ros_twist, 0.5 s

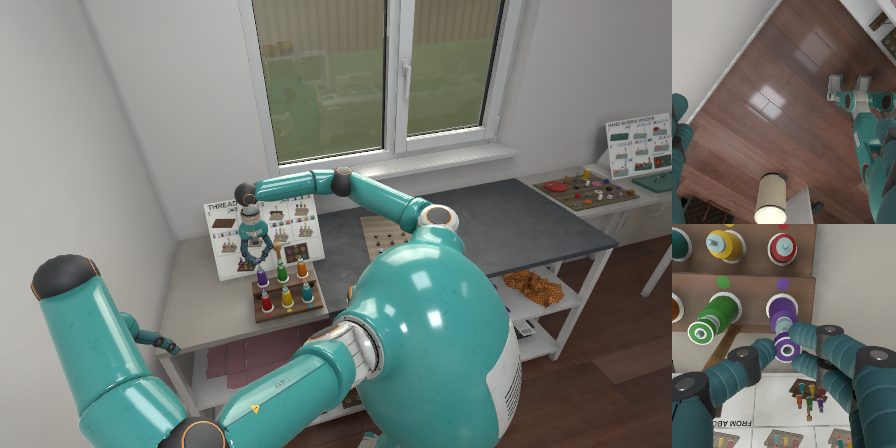R 561 10 189, 1 5 -100, 55 84 5, 9, tips 0 -14 145, 12 12 147, -12 13 147. L 316 484 357, 0 0 -100, 0 -100 0, 126, tips 0 75 145, 12 -74 147, -12 -74 147. Base. Camera -195 528 892, 52 -65 -56, -80 -60 -6

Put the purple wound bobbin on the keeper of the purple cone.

right_twist: {linear: {x: 0.001, y: 0.000, z: -0.025}, angular: {x: 0.01, y: 0.03, z: 0.00}}
right_gripper: {position: 0.000}
right_thumb: {thumb_x: 0.000, thumb_y: 0.000, thumb_z: 0.000}
right_index: {index_x: 0.000, index_y: 0.000, index_z: 0.000}
right_middle: {middle_x: 0.000, middle_y: 0.000, middle_z: 0.000}
left_twist: {linear: {x: 0.000, y: 0.000, z: 0.000}, angular: {x: 0.00, y: 0.00, z: 0.00}}
left_gripper: {position: 0.126}
left_thumb: {thumb_x: 0.000, thumb_y: 0.000, thumb_z: 0.000}
left_index: {index_x: 0.000, index_y: 0.000, index_z: 0.000}
left_middle: {middle_x: 0.000, middle_y: 0.000, middle_z: 0.000}
cmd_vel: {linear: {x: 0.000, y: 0.000}, angular: {z: 0.000}}
